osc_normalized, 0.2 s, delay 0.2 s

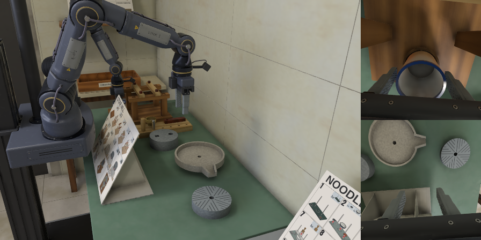R 472 -328 322, 0 0 -100, 0 -100 0, 59. L 351 368 84, 1 1 -100, 0 -100 -1, 90. Base. Camera 114 -1280 726, 32 86 -41, 94 -34 1

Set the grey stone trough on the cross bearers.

[0.173, 0.023, -0.177, 0.022, -0.072, 0.139, 0.34, 0.011, -0.027, 0.245, -0.002, -0.025, 0.040, -0.48, 0.000, 0.000, 0.000]
